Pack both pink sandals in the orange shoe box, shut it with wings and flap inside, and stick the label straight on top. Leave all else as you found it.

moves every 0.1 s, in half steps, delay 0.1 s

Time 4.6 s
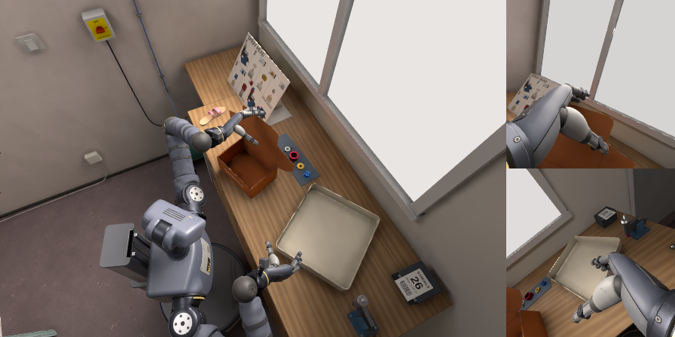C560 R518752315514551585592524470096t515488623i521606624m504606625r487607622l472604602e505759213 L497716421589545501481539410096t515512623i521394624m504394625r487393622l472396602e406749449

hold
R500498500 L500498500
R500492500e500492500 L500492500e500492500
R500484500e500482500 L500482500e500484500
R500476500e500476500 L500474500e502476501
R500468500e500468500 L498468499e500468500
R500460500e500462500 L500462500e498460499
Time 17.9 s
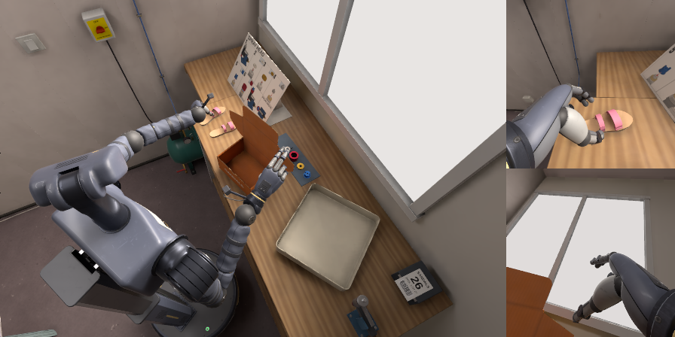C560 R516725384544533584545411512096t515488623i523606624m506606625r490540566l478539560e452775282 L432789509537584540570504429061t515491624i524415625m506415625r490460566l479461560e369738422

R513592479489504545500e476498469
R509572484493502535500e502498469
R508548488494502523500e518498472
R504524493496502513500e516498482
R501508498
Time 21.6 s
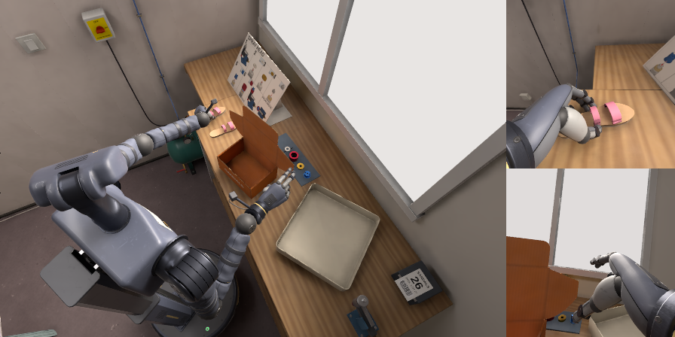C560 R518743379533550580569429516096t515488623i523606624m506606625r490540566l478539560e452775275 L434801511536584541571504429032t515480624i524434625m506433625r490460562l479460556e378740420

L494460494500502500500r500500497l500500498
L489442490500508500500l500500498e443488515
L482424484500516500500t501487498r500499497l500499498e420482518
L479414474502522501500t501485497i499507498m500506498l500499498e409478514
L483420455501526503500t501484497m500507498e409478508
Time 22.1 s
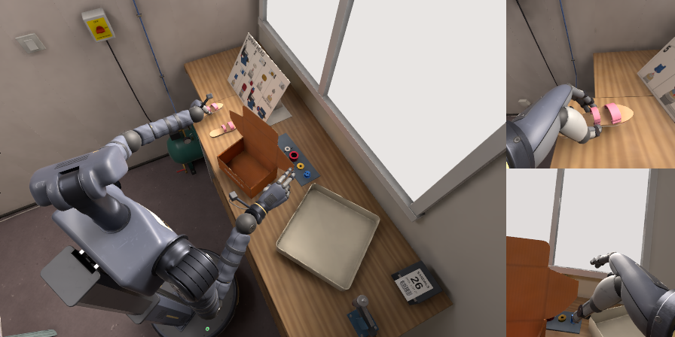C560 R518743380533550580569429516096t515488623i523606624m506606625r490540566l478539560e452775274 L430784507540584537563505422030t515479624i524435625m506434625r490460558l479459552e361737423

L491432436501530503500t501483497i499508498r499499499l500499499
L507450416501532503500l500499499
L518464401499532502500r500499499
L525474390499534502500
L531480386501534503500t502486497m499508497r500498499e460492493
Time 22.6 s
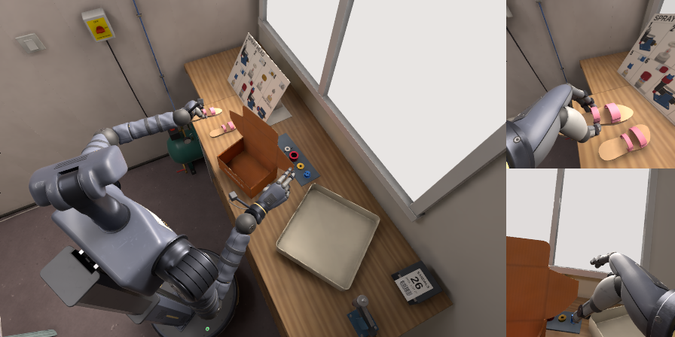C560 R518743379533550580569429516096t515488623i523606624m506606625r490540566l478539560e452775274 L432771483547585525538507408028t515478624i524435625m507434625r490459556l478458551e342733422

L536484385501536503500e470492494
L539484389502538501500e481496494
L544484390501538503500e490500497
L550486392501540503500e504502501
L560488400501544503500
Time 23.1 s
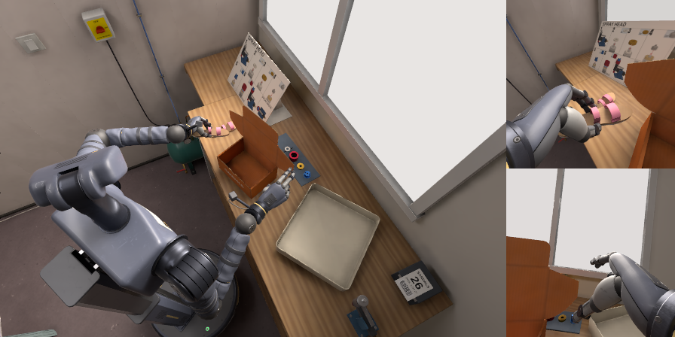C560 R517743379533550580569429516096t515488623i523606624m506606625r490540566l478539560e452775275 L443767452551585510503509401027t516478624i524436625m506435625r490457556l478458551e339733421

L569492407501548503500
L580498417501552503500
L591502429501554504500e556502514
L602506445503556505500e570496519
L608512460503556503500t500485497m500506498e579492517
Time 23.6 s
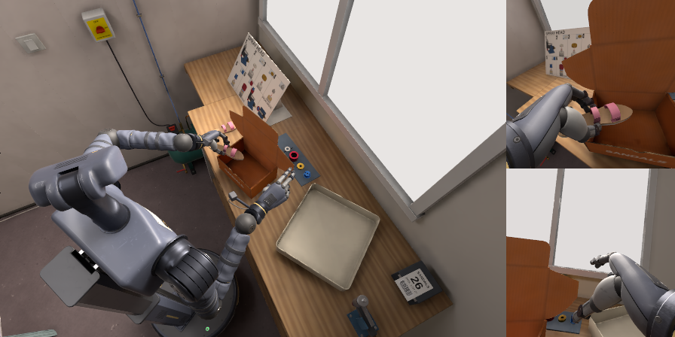C560 R517742379533550580569429516096t515488623i523606624m506606625r490540566l478539560e452775275 L466767429547588487455511411027t516478624i524436625m506435625r490457556l478458551e352734424

L602514472501550503500e579488515
L587512484501542503500e573484514
L563508493502530501500e556484510
L540504499500518500500
L519502500500508500500
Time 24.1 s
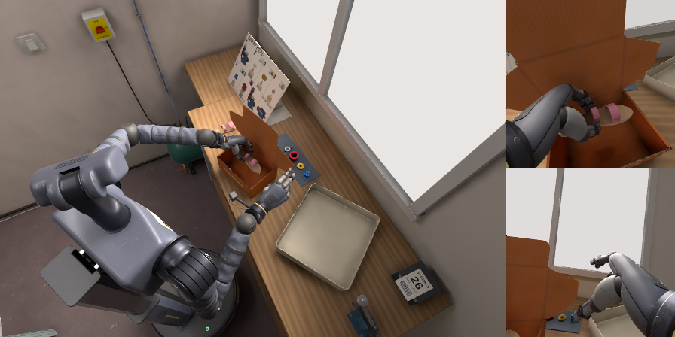C560 R518743379533550580569429516096t515488623i523606624m506606625r490540566l478539560e452775275 L487770424537589473427510432027t515477624i524436625m506435625r490457556l478458551e370731427

Lt501488497i499507498m500506498
Lt501491498i499505498m500504498
hold
L499502502i499505499
L502514501
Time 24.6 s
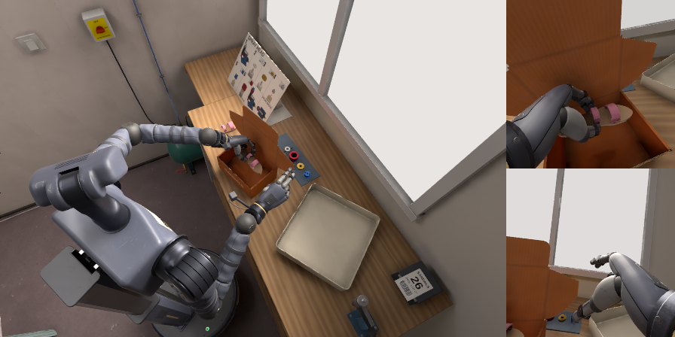C560 R518743379533550580569429516096t515488623i523606624m506606625r490540566l478539560e452775275 L487770424537589473427510433028t515478624i524436625m507435624r490457556l478458551e370731427

L502532501
L504558501
L505580504
L505586504
L503584503t501489498
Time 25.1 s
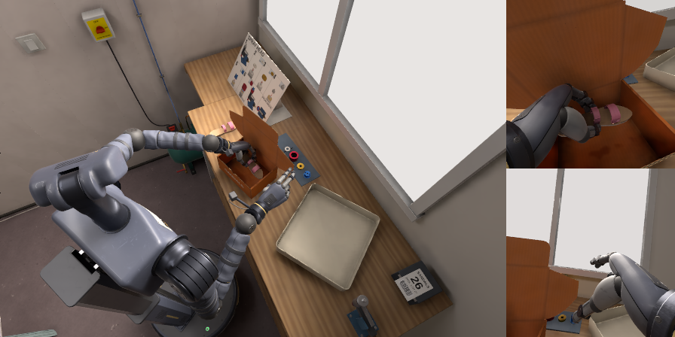C560 R518743379533550580569429516096t515488623i523606624m506606625r490540566l478539560e452775275 L489787425537589473427510433028t515478624i524436625m507435624r490457556l478458551e372738422

L502568501t501487497i499507498m499506498
L502548501t502486497e509512490
L502528501t502485496i499508497m500507498e508504496
L502516501t501491498i499505498m500504499e503504497
L500508500e501502498
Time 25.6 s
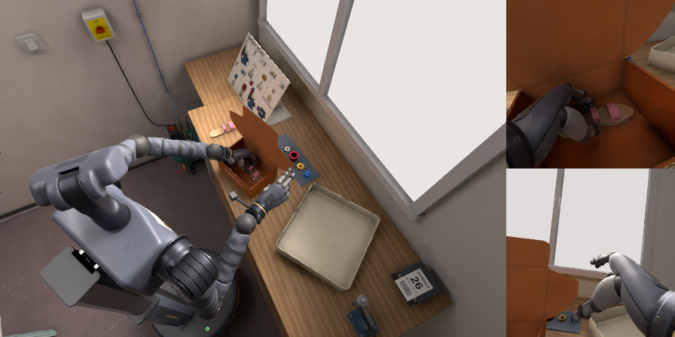C560 R518743379533550580569429516096t515488623i523606624m506606625r490540566l478539560e452775275 L489799425537589473427510433027t515478624i524436625m506435625r490457556l478458551e374742419

hold
Lm500505498
hold
L500500500500502500500t501493499i500504499m500503499
L500498500t500497500i500501500m500501500
L499496502500500500500t500501500i500499500m500499500
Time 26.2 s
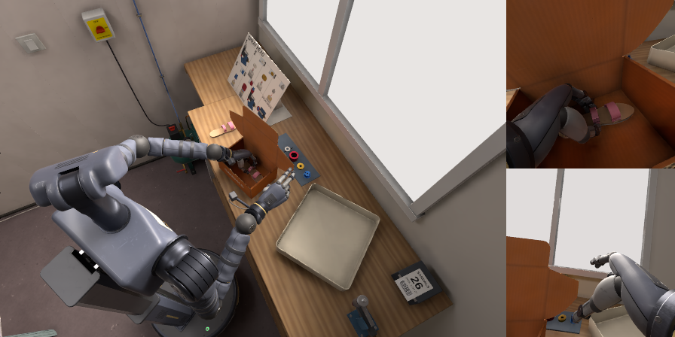C560 R518743379533550580569429516096t515488623i523606624m506606625r490540566l478539560e452775275 L489799425537589472426510433029t515479624i524435625m506434625r490457556l478458551e374741419

Lt500502500i500498500m500498500
Lt500503500i500497500m500497500
Lt500503500i500496500m500496500
L500498500t500506500i500490500m500490500r500502504l501502502
L498490499t500504500i500491500r500501504l500501503
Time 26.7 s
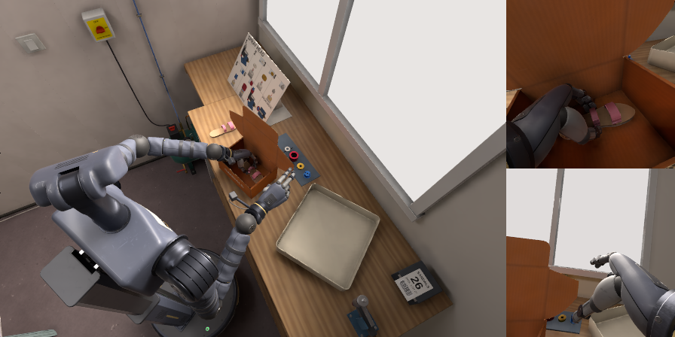C560 R518743379533550580569429516096t515488623i523606624m506606625r490540566l478539560e452775275 L489799425537589473426510433040t515484624i524429625m506428625r490458557l478459551e374741420

L496476499t500501500r500502507l500502506
L494454500l500501503
L491432501r500500503
L488416504500498500500r500500502l501500502
L483410507498494499500r500500502
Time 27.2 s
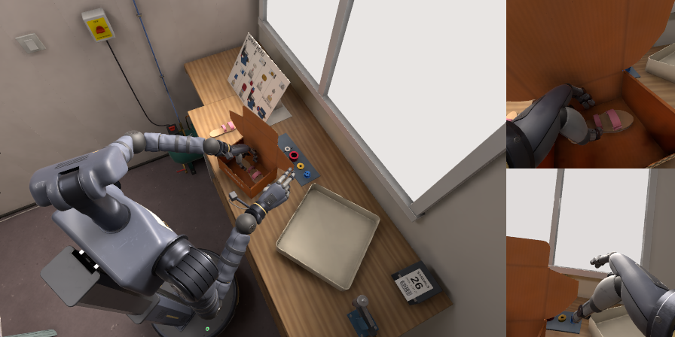C560 R518743379533550580569429516096t515488623i523606624m506606625r490540566l478539560e452775275 L487784426538589473427511433047t515485624i524423625m506422625r490459564l478461556e370736423

L472418516498484499500
L459432529498474499500r500500501l500500502
L448450544497460497500r500500501e456492505
L440466556497450497500
L436484565495446496500
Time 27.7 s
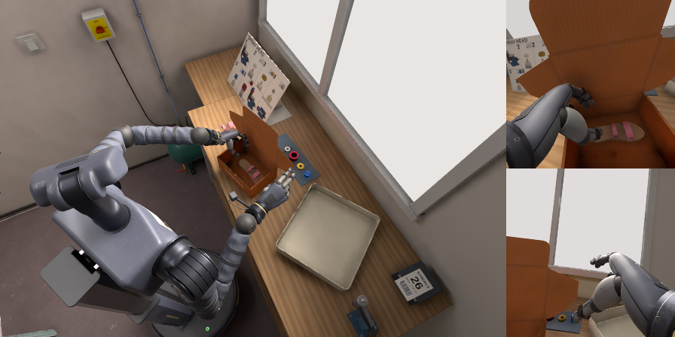C560 R518743379533550580569429516096t515488623i523606624m506606625r490540566l478539560e452775275 L475767436546587484451510414047t515485624i524423625m506422625r490459566l479461559e360733425

L438498572496444494500
L443512578497444497500
L447526584497444497500e490512491
L452540588497446497500
L456548589497448497500
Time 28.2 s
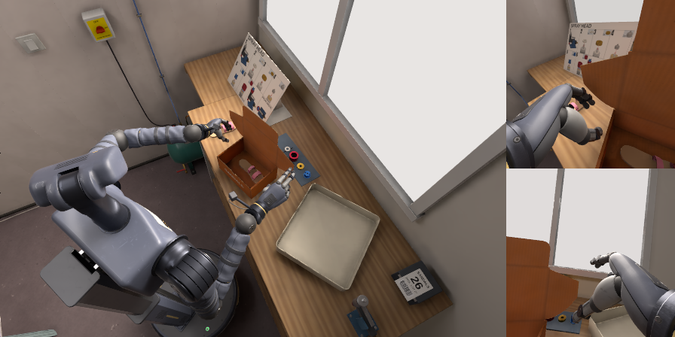C560 R518742379533550580569429516096t515488623i523606624m506606625r490540566l478539560e452775275 L460772459552585507501508400047t515485624i524423625m506422625r490459566l479461560e355737422

L461556586497452497500
L466560584497454497500
L471556575497460497500e534514492
L477548564498468499500e533508496
L485534546500476500500e528506497
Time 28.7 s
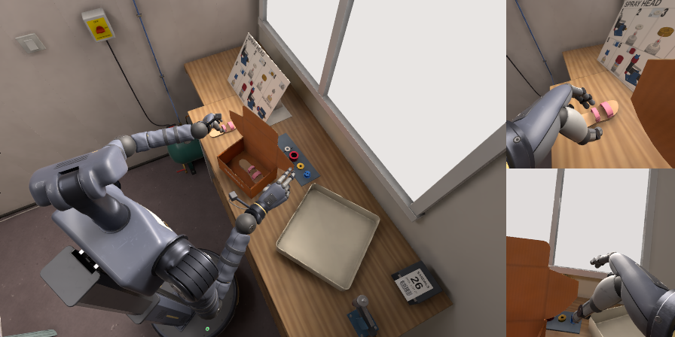C560 R518743379533550580569429516096t515488623i523606624m506606625r490540566l478539560e452775275 L451786482548584525540504409047t515485624i524423625m506422625r490459566l479461560e362742420

L491522527500486500500
L496510513500494500500
hold
hold
hold
L504508501500498500500t500503500i500496500m500497500
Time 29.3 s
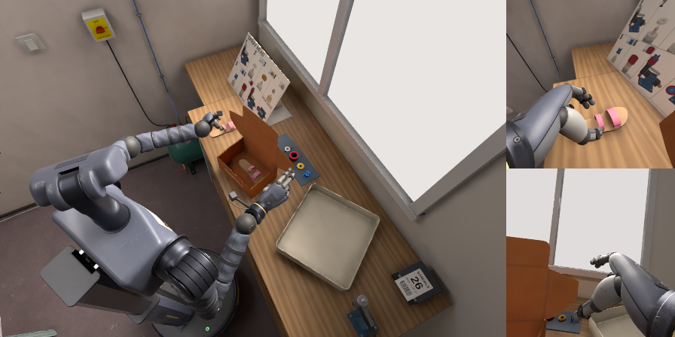C560 R518742379533550580569429516096t515488623i523606624m506606625r490540566l478539560e452775275 L450789486547584528546503411047t515485624i524423625m506422625r490459566l479461560e365743419

L507516504
L510528508500496500500
L512536508m500499500
L509538505500498500500
L503536503
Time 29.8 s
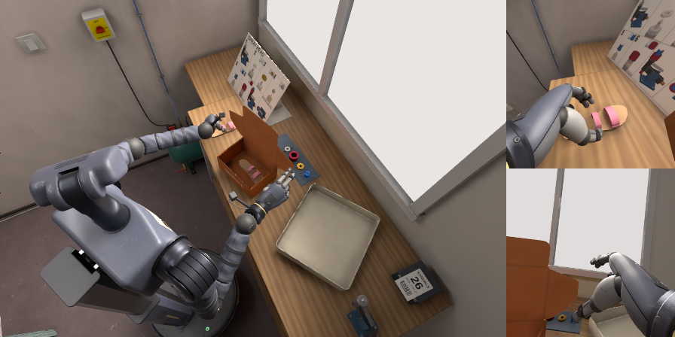C560 R518743379533550580569429516096t515488623i523606624m506606625r490540566l478539560e452775275 L452796487546584529549503413053t515487624i524419625m506419625r490459566l479461560e370745417

L500526500
L498516499
L498508499
hold
hold
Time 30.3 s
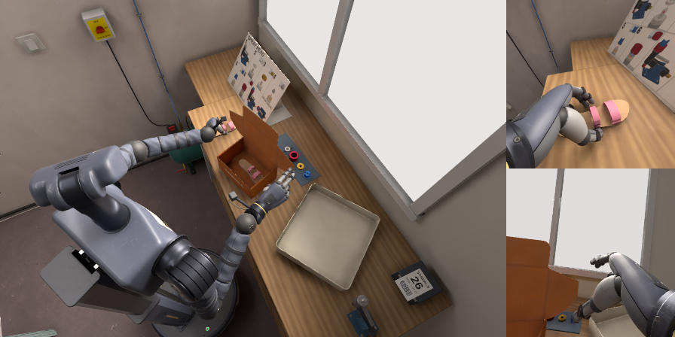C560 R518742379533550580569429516096t515488623i523606624m506606625r490540566l478539560e452775275 L452801487546584529549503413054t515487624i524419625m507419625r490459566l479461560e372746416

Lt500494500i500505500m500505500
hold
Li500505500
Lt500501500i500504500m499505500
Li500504500m499505500
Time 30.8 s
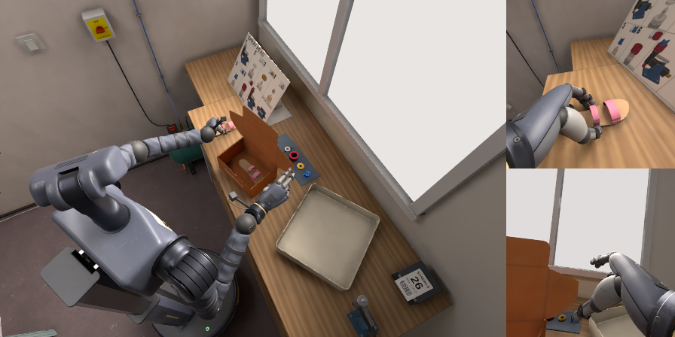C560 R518742379533550580569429516096t515488623i523606624m506606625r490540566l478539560e452775275 L452801487546584529549504413044t515483624i524425625m507423625r490459566l479461560e372746416

Li500504500m499505500
Li500504500m500505500
Li500504500m500505500
Li500504500m500505500
Li500499500m500505500
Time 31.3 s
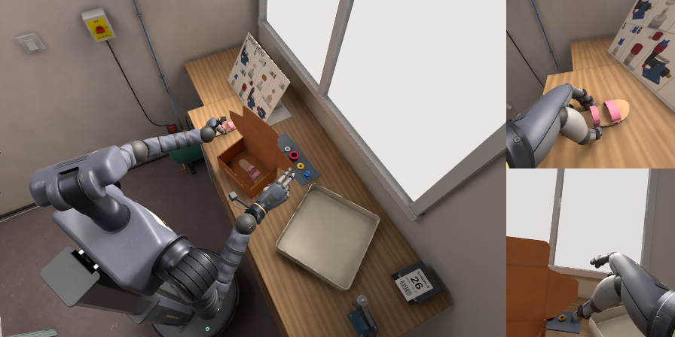C560 R517742379533550580569429516096t515488623i523606624m506606625r490540566l478539560e452775275 L452801488546584529549504413040t515485624i524431625m507429625r490459566l479461560e372746416

Lm499506500
Lm499506500
Lt500498500m499501499
Lt501491499i500503499m500503498r500500499l500500499
Lt501484498i499507499m500506498r500500497l500500497
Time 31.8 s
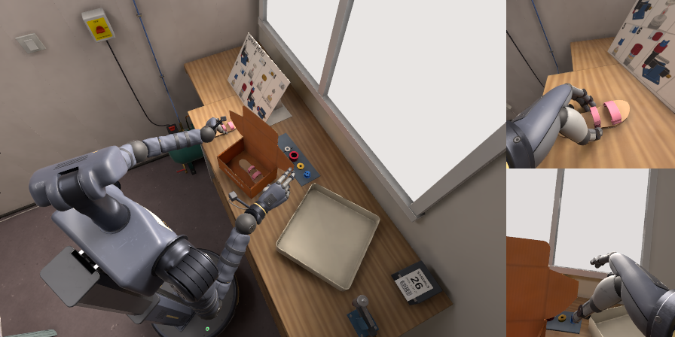C560 R518743379533550580569429516096t515488623i523606624m506606625r490540566l478539560e452775275 L452801488546584529549504413039t515484624i524430625m506431625r490459566l479461559e372746416

Lt501482497i499508499m500509498l501500497
L501498498i499507499m499510497r500500497
L499490497t501483497i499508498m499512496r500500497l501499498
L492476493t501487498i499507499m499510497l500500498
L485456489500502500500t500489498i500505499m500508498r500500497l500500498
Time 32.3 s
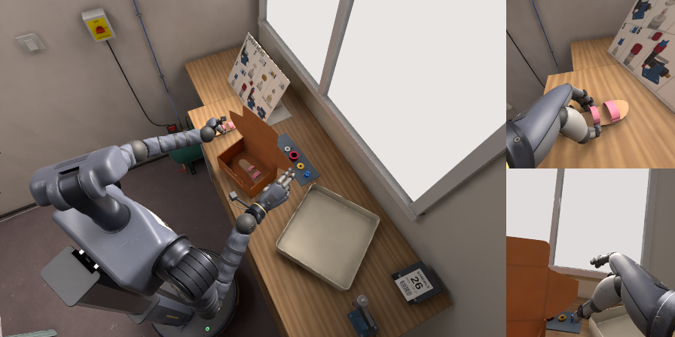C560 R518743380533550580569429516096t515488623i523606624m506606625r490540566l478539560e452775275 L451799487546584529549503413032t515480624i523433625m506434625r490460561l479460555e370746416

L475440479500506500500i500504499l500500498e446482516
L464428469498512499500t500487498i500504499r500499497l500499498e429474519
L463424458497518501500t500485497i499505498m500508497l500499498e424472515
L469426448495522503500t501484497i499506499r500499498l500499498e429468512
L485436436494528504500m499509497
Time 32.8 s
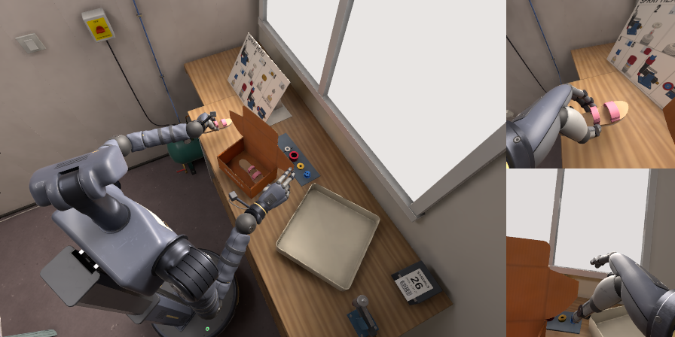C560 R517742380533550580569429516096t515488623i523606624m506606625r490540566l478539560e452775275 L443780477548585521538502407030t515479624i523434625m507434625r490459558l478459552e352740420

L507446427494536504500t501483497i499507499m499511497r499499499l500499499
L526456416492540504500t501484497i499508498r499499499
L542462411490544505500
L553470408490550505500e508484513
L560476408490552505500e518484514
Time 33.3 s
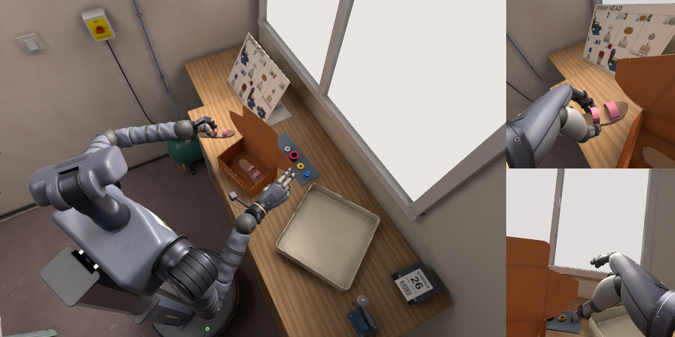C560 R518743379533550580569429516096t515488623i523606624m506606625r490540566l478539560e452775275 L451769453547588496499496400027t515478624i523436625m506436626r490458556l478458551e347734423

L563482411490552505500e532490513
L570488416490554505500e544494512
L572498423489556507500
L578504429489556507500
L576510436490554505500
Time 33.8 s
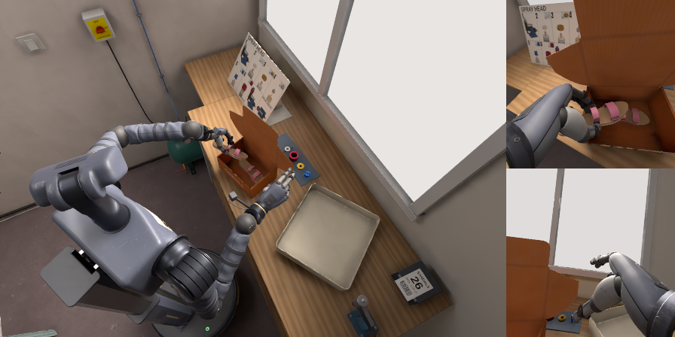C560 R517742379533550580569429516096t515488623i523606624m506606625r490540566l478539560e452775275 L469767429532589466451485414027t515478624i523436625m506436625r490458556l478458551e361733426

L568512447491548503500t500484496i500506498m500508496r500499499
L555512461493536502500
L536508474496524501500
L520504485497512501500
L506500496500504500500
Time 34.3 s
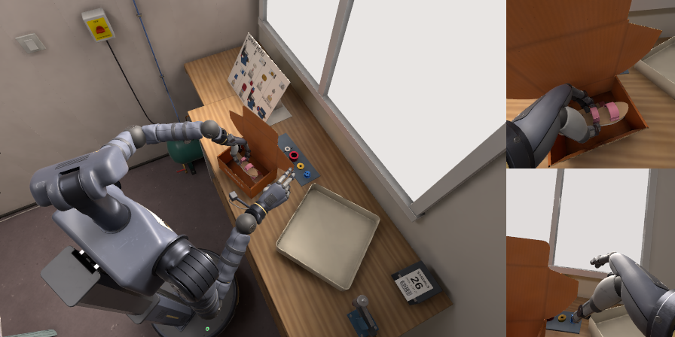C560 R518743379533550580569429516096t515488623i523606624m506606625r490540566l478539560e452775275 L481770418517587454428479434026t514477624i524436625m507436625r490457556l478458551e375733425

L500500500
hold
hold
L498514499
L497532497
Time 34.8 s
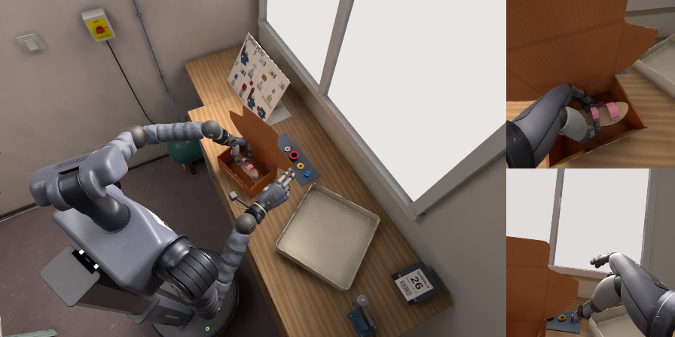C560 R518743379533550580569429516096t515488623i523606624m506606625r490540566l478539560e452775275 L481771418517587454427480434026t514477624i524436625m507436625r490457556l478458551e374734425

L494558494e492516491
L492576493
L490586492
L492582491
L494568494
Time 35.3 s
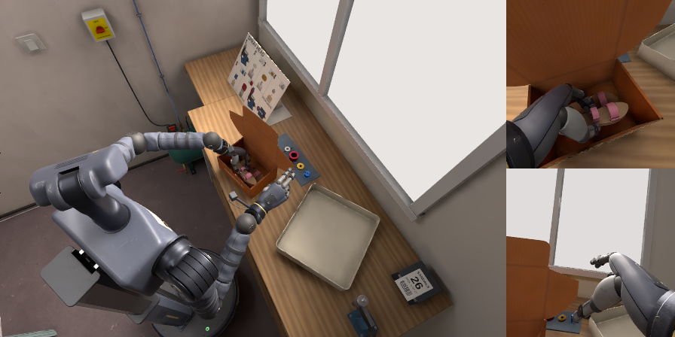C560 R518743379533550580569429516096t515488623i523606624m506606625r490540566l478539560e452775275 L479791416517587454427479434026t514477624i524436625m507436625r490457556l478458551e372741420

L495548496
L497530497
L499516497
L501506498
hold
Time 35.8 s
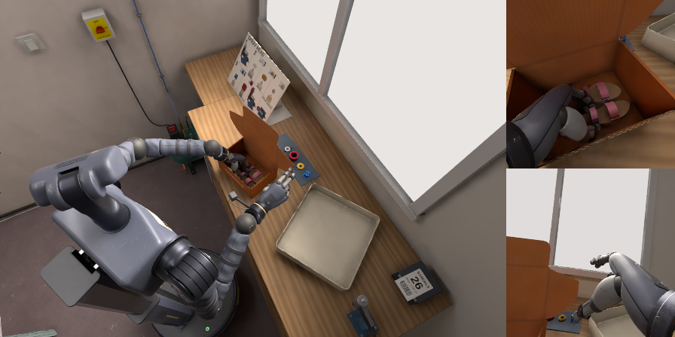C560 R518742379533550580569429516096t515488623i523606624m506606625r490540566l478539560e452775275 L479799416517587454427480434026t514477624i524437624m507436625r490457556l478458551e372744418

hold
Rt500508501i500489501m500492500 L500500500499500502500t501492499i499503499m500504499
R500498500t500512501i500485501m500488500e513500494 L500498500t500501500i500500501m500501500
Rt500513501i501487500m500488500e513500494 Lt500502500i500498500m500499500
Rt500512500i501489500m500488500 Lt500502500i500497500m500497500
Rt500513500i500488500m500488500 Lt500502500i500496500m500496500
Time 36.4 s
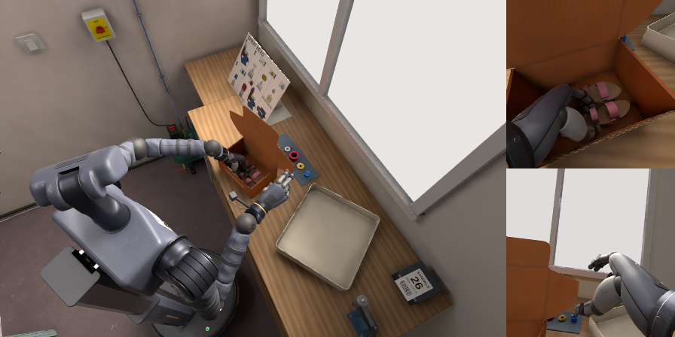C560 R518742379533550580569429516072t515503624i524588625m506592625r490540566l478539560e454775274 L479799416517587454428479434031t514480624i524435625m507434626r490457556l478458551e372744418

Rt500512500i500490500m500488500 L499498502t500506500i500489501m500488500r500501502l500501501
R506502502499498504500t500505500i500495500m500495500 L499488502t501506500i500490500m500487499r500503503l500500503
R513506506495494509500t500503500i500498500m500495500e549496491 L501474504i500492500m499488499r500502506l500501503
R522510511492492518500t500503500i500499500m500496500e580492493 L504450508t501502500m500497500r500501504l501502506
R531512514489488526500t500507499i500496499m500496499r500500499l501500499e595488500 L504428512t501501500m500501500
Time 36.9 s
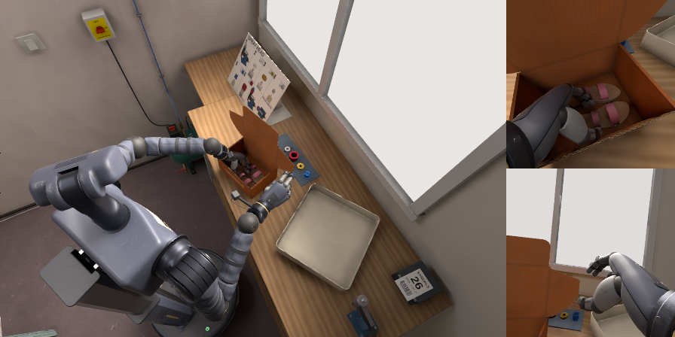C560 R520744381527555579573435521050t515514624i524578625m506579625r490540566l478539560e463774273 L479793417517587454428479434050t514486624i524423625m506419625r490460561l478460555e372741420

R539512517486484531500t500502500i500499500m500499500r499500500e608480506 L503408516t501498500r500500502l500500503
R544514521482484534500r499500500e615470510 L500396519500500500500r500500502l500500502
R543516523481482538500r500500501 L497388522499500497500r500500502
R545516523481482538500 L493386523499498496500r500500502e493450527
R545516523483482539500 L486384525499498496500r500500502e485448527
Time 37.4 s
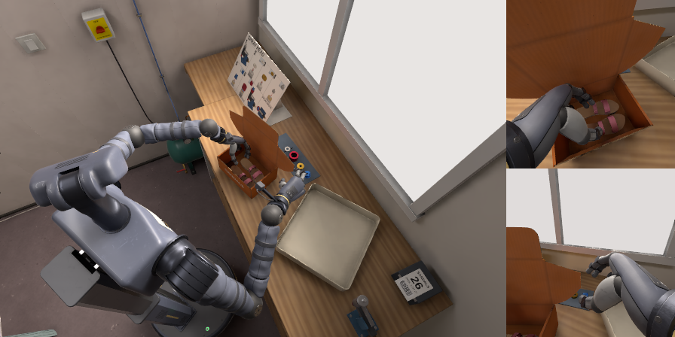C560 R530749386493570571585467541047t515516624i524577625m506578625r490540566l479539559e492765276 L479764422519587454428481433047t515484624i524423625m506421625r490460564l478461559e371730427

R543516523484482537500 L481384525497498495500r500500502
R538514519485484533500 L480382529498498493500
R532512517487488527500r500500499 L479382531498498493500
R523508514491490520500 L477384532498496493500
R514504509494494513500 L475388538499496491500
